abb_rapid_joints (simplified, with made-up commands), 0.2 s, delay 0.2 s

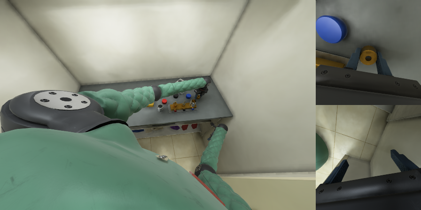R joints 17 -8 14 57 -12 -72 -80, 732 -233 577, 0 0 -100, 95 -30 0, 110. L joints 48 12 -56 56 45 -83 79, 912 78 828, -1 0 -100, 71 -71 -1, 39. Torso joints 930. Base. Head 34 55. Camera 126 41 1677, 46 32 -83, 56 -83 0
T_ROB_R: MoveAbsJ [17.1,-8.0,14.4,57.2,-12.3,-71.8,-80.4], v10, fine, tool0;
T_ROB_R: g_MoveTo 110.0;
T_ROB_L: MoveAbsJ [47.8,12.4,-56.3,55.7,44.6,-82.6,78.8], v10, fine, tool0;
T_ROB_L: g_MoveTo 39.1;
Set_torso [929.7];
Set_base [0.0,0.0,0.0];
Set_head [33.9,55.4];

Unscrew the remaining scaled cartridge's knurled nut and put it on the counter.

T_ROB_R: MoveAbsJ [17.1,-8.0,14.4,57.3,-12.3,-71.9,-80.4], v10, fine, tool0;
T_ROB_L: MoveAbsJ [47.5,11.8,-56.4,54.2,44.2,-81.3,78.2], v30, fine, tool0;
T_ROB_L: g_MoveTo 0.1;
Set_base [0.0,0.1,0.0];
